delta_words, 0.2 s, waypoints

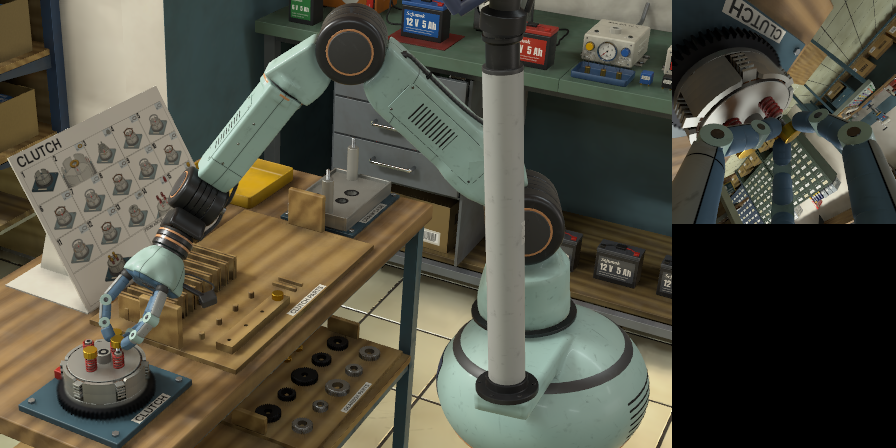R -298 934 1424, -41 65 -63, -25 -75 -61, 15, tips 0 -11 144, 17 8 146, -15 6 145. Base. Camera 1049, 1 46 89, 100 -3 0

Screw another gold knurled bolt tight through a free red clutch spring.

R down 4 close 14t500502499i488498495m511499495 B500500500
